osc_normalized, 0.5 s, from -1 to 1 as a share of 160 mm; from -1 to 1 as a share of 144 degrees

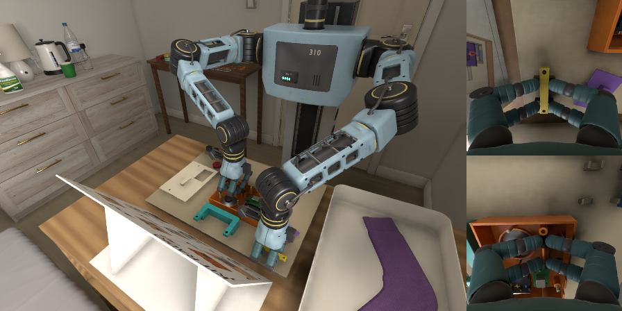R 461 -60 27, 0 0 -100, -100 1 0, 3, tips 19 -9 107, 19 9 107, -19 10 108, -19 -9 107. L 596 125 15, 0 0 -100, -100 0 0, 10, tips 19 13 109, 19 -13 109, -19 -13 109, -19 14 109. Base. Camera 914 242 563, -67 -45 -59, -53 85 -4

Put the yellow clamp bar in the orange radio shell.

[-0.118, -0.048, 0.362, 0.020, -0.001, 0.001, 0.78, 0.000, -0.016, 0.006, 0.000, 0.016, 0.006, 0.000, 0.016, 0.008, 0.000, -0.015, 0.007, 0.003, 0.002, 0.001, 0.000, 0.000, 0.000, 0.99, 0.000, -0.017, -0.011, 0.000, 0.022, -0.015, 0.000, 0.022, -0.012, 0.000, -0.022, -0.012, 0.000, 0.000, 0.000]
